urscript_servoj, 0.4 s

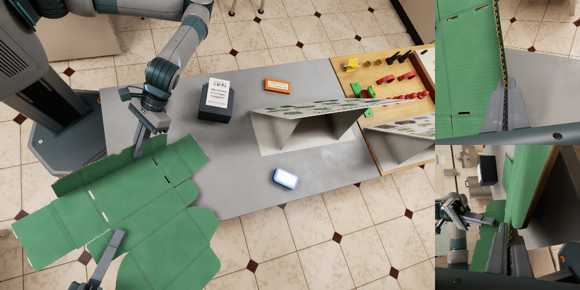R joints 79 20 -73 44 144 -96 11, 695 -47 109, -43 84 -32, -3 -37 -93, 2. L joints 74 58 -66 125 95 -60 -33, 539 133 88, 19 -66 -73, -96 2 -27, 3. Torso joints 546. Base. Camera 775 119 769, -11 30 -95, 70 70 14
servoj([1.3833, 0.3561, -1.2669, 0.7641, 2.5213, -1.6733, 0.1975]) # right
rq_move(250) # right
servoj([1.2916, 1.0088, -1.1578, 2.1789, 1.6652, -1.0500, -0.5835]) # left
rq_move(250) # left
set_torso([0.546])
set_base([0.000, 0.000, 0.0000])

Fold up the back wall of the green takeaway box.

servoj([1.4172, 0.3644, -1.2629, 0.8245, 2.4144, -1.6568, 0.0261]) # right
rq_move(255) # right
servoj([1.3047, 0.9884, -1.1655, 2.1649, 1.6726, -1.0793, -0.5773]) # left
rq_move(255) # left
set_base([0.000, 0.000, -0.0001])
